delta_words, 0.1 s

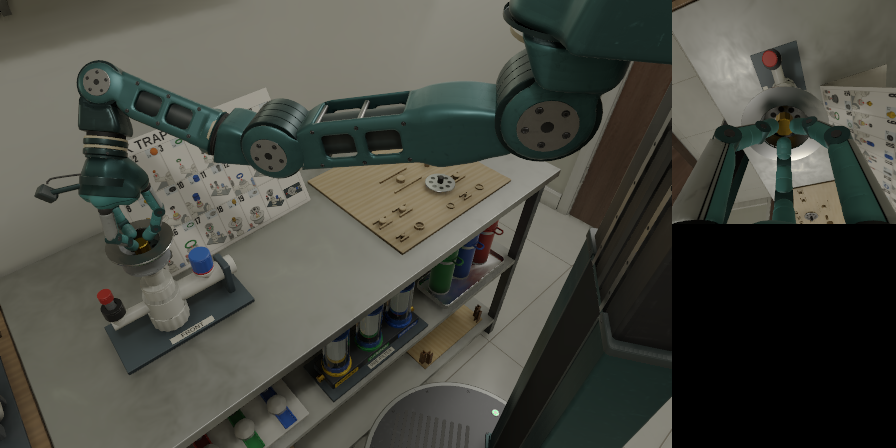R -346 540 564, 0 100 0, 13 0 99, 17, tips 0 -16 153, 15 8 153, -15 9 153. Base. Camera 783, -1 68 73, 100 2 0

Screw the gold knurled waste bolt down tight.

R down 12 cw 6 close 1i500500499m500500500 B500500500
